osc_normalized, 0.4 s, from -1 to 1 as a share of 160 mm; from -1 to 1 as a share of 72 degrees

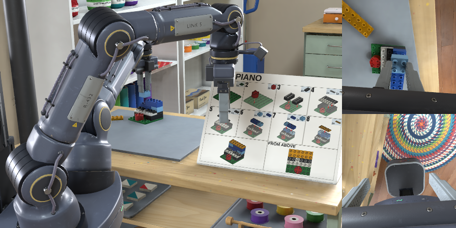R 440 40 257, 0 0 -100, 0 -100 0, 110. L 98 820 120, 0 0 -100, 61 79 0, 24. Base. Camera 494 -1295 642, -13 95 -28, 99 13 -3

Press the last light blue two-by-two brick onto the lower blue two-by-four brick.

[0.000, 0.000, 0.000, 0.000, 0.000, 0.000, -1.00, 0.011, -0.006, -0.142, -0.001, -0.001, 0.007, 0.99, 0.000, 0.000, 0.000]
